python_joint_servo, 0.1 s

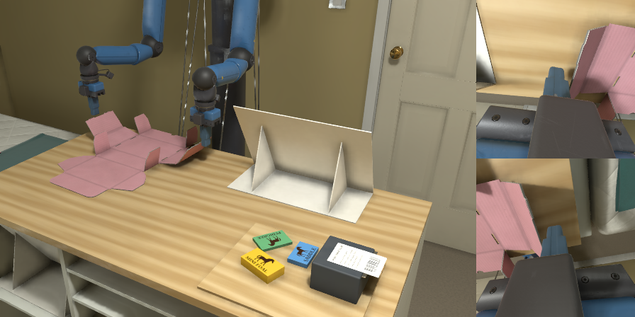R joints 9 3 97 0 -100 -7, 450 -273 94, 0 1 -100, -4 -100 -1, 0. L joints 9 6 93 0 -99 -11, 471 274 93, 0 -1 -100, -4 -100 1, 0. Torso joints 797. Base. Camera 1669 1103 737, -78 -45 -44, -51 86 0
right.servo_j([0.158, 0.052, 1.687, 0.008, -1.741, -0.118])
right.gripper.move(0.000)
left.servo_j([0.152, 0.107, 1.619, 0.005, -1.726, -0.190])
left.gripper.move(0.000)
torso.move(0.797)
base.move(0.000, 0.000, 0.000)

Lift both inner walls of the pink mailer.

right.servo_j([0.167, 0.054, 1.552, 0.001, -1.607, -0.129])
left.servo_j([0.161, 0.113, 1.478, -0.001, -1.589, -0.201])
